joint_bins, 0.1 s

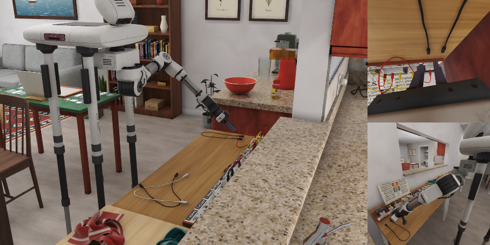R joints -97 105 133 97 -41 -1 113, 641 471 791, 71 15 -69, -25 97 -5, 24. Torso joints 637. Base. Camera 1321 -1523 1564, -43 84 -33, 89 45 -1

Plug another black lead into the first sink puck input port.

129 126 129 127 131 127 130 55 128 128 128 128
